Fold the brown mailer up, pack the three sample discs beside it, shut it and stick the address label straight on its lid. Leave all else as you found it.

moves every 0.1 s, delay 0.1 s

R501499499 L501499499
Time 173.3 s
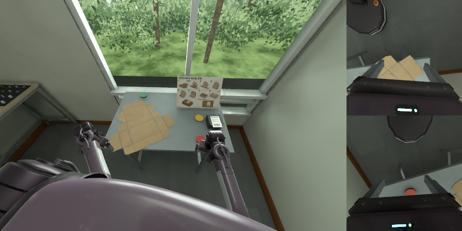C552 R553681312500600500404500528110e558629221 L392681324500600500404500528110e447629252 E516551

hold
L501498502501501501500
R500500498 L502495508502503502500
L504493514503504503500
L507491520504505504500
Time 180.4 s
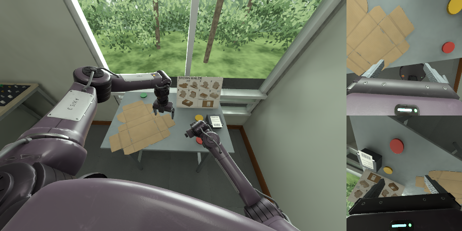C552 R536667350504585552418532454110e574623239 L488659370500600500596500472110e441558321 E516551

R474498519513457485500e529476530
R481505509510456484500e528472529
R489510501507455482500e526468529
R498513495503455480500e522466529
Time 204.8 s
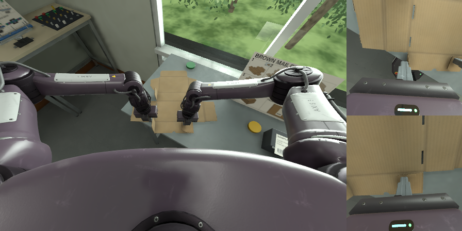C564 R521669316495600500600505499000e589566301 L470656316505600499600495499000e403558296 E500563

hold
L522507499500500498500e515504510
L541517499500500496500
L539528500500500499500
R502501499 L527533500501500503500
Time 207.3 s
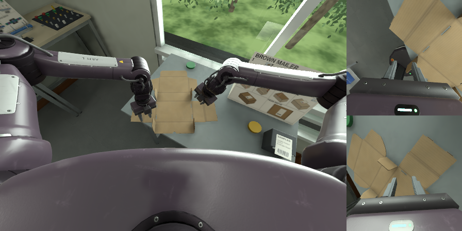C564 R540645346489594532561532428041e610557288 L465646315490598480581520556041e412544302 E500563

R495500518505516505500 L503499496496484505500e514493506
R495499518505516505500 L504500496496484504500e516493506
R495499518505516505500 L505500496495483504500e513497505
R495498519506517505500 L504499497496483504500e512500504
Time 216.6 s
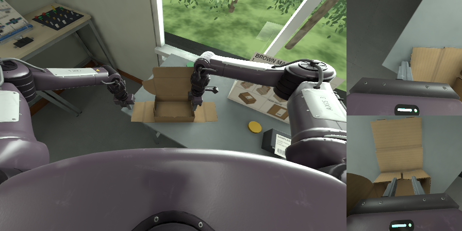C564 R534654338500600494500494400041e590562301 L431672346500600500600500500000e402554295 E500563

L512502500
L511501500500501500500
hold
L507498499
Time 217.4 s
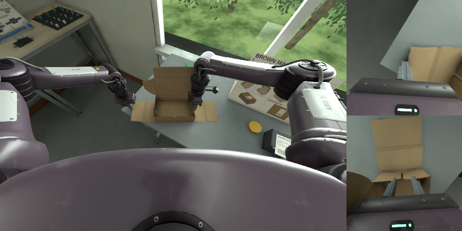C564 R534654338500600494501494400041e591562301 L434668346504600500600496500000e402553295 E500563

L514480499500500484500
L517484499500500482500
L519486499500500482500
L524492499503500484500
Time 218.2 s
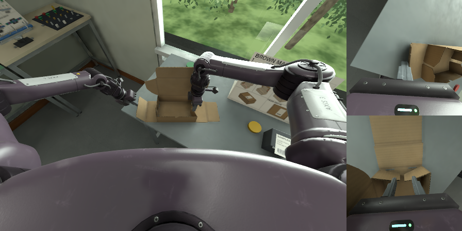C564 R534655338500600493501493400042e590562302 L449660346545589511589455500000e389555283 E500563

L519484499513493488540
L527478499513493489540
L532478499511493491536e493502488
L539485500507495494500e502502503
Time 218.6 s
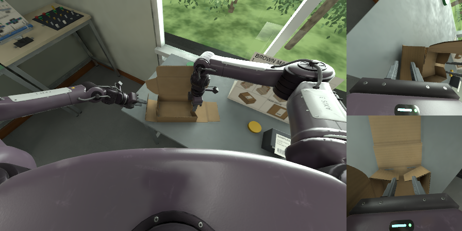C564 R535654338500600492501492400042e590562302 L459655346555577532581442500040e383559274 E500563

L544492501503498497500
L544498500
L538501499
L523501499
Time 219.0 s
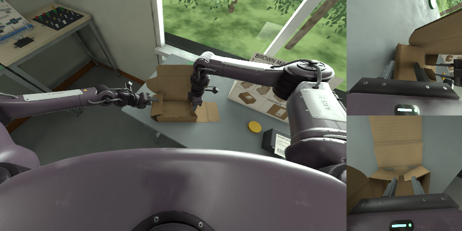C564 R534655338500600493501493400040e590562302 L476652346557573538579438500054e386561278 E500563

L508501499500500501500
L501503499500500507500
L502505499499501514500
L503505499499501518500
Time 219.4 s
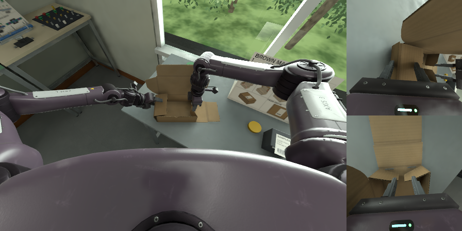C564 R534655338500600493501493400041e590562302 L480652346552577537583444500054e389562282 E500563

L502505499500500519500e521492524
L502506500500500518500e525494525
L502508500500500518500e527496525
L501510500500500518500e531497525
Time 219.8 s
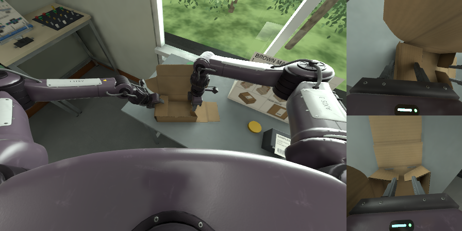C564 R534654338500600493501493400041e590562302 L481655346530588537595468499054e397559291 E500563

L500513500500500518481
L497520499500500518500
L493524498501500516460
R502504499499500500500 L487519498506499511460
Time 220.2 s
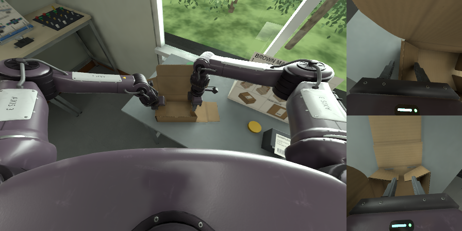C564 R534655338500600493501493400041e589562302 L480661346507592538600493499054e410559301 E500563

R502501499498501499500e495496503 L484511499511499505460
R502500499499501499500e497495502 L488504500509500502465
hold
hold
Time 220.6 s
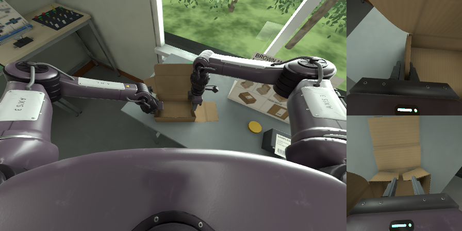C564 R534654338500600491500491400040e589560302 L475665345500587549600500499014e412561301 E500563

hold
R501503498
hold
hold
L499500499500500500497
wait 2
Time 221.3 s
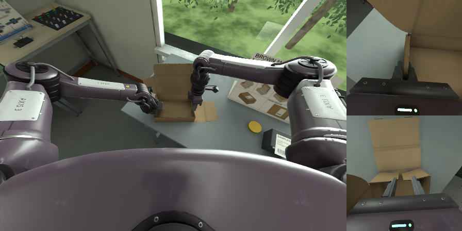C564 R534654338500600491500491400041e589560302 L475665345500587549600500499013e411561300 E500563

hold
hold
L500500499500500500497
hold
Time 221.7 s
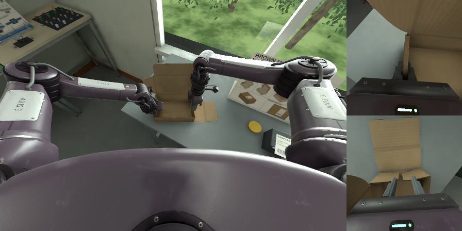C564 R534654338500600491500491400041e589560302 L475665345500587548600500499009e411561300 E500563

hold
L500502499
L500506499
L500510499
L499514499
L499516499
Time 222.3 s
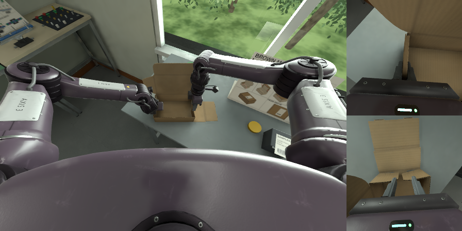C564 R534654338500600491500491400041e589560303 L475666346500587549600500500009e412562301 E500563

L499518499
L499519499
hold
hold
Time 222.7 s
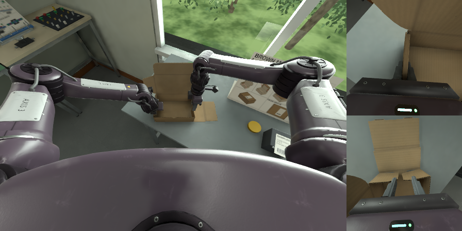C564 R534654339500600491500491400041e588560304 L475667346500589546600500500010e412563302 E500563

hold
L499516501504501500526
hold
hold
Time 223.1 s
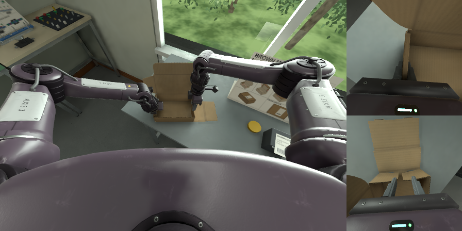C564 R534654339500600491500491400040e588560304 L475668346500589545600500500009e413563302 E500563

hold
hold
hold
hold
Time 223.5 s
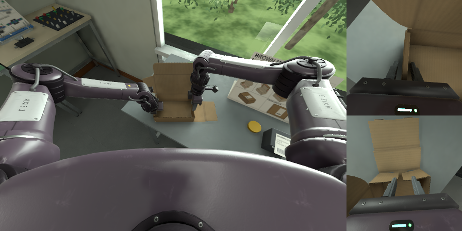C564 R534654339500600491500491400040e588560304 L475668345500590543600500500036e413563302 E500563

hold
L497512503507500503500
L496511503507500508500
L495510503507501511500
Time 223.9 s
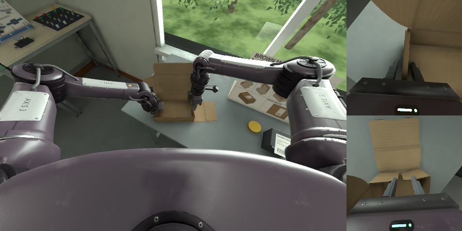C564 R534654339500600491500491400040e588560304 L475668345498590543600503500036e413563302 E500563

L495509503507501512500
L495509503507500510500
L498511502
L499512502
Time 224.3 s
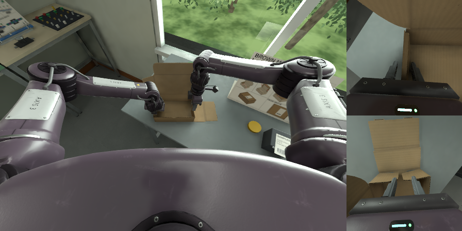C564 R534654339500600491500491400040e588560303 L473668345486589544599517498036e420564305 E500563

hold
hold
R506491499500493500460e504486500 L501508502
R512481499500486500500e507471500 L502504502e508503502
R517484501501483501500e508468499
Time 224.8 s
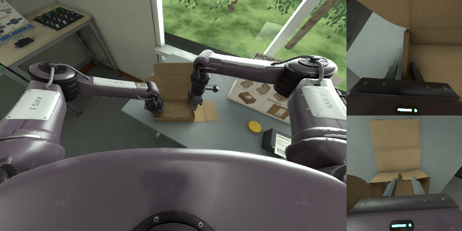C564 R535652338500600491504491401041e589558303 L473667345486589544599517498036e420564305 E500563

R521495501501482501500e509475498
R523500500501482501500e509486495 L501505501
R523501501501481501500e511492494
R522501501501481501500e511494494
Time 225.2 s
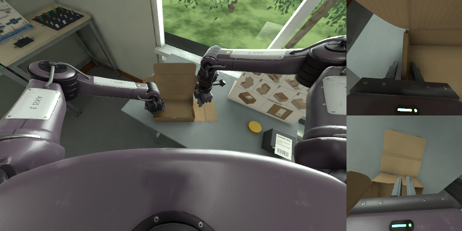C564 R544648338501600492531492405004e594547301 L473667345486588546599517498036e421564305 E500563

R522500501501482501500e510495494
R522502501501482501500e512499493
R522503501501481501500e511501493
R522504502501481500500e509501494
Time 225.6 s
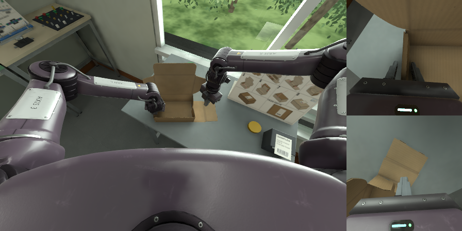C564 R553649339502600494557494418000e599545298 L473667345486588546599517498036e421564305 E500563

R520506503501482500500e506499496
R518509504501482501500
R518511505501481501500
R518513504501481501500
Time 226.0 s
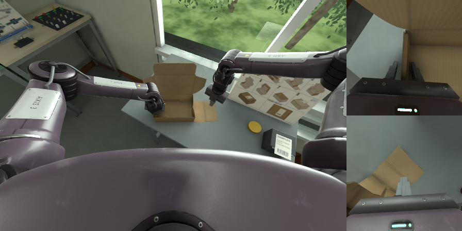C564 R562652340502600496578496437000e603545295 L473667345486588546599517497036e421564304 E500563

R517513505501481501500
R517514505501482501500
R517514504501482501500e504512497
R517513504501481501500
